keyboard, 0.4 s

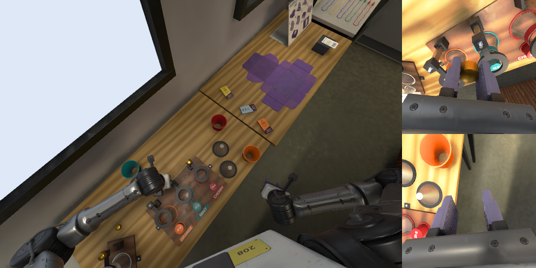R 316 733 40, 23 83 50, 91 0 -42, 40. L -170 717 41, 0 100 0, 99 0 16, 26. Base. Head -20 69. Camera 962, 0 93 36, 100 0 0

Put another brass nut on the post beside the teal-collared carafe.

L> d16 f29 w9 q9 x26
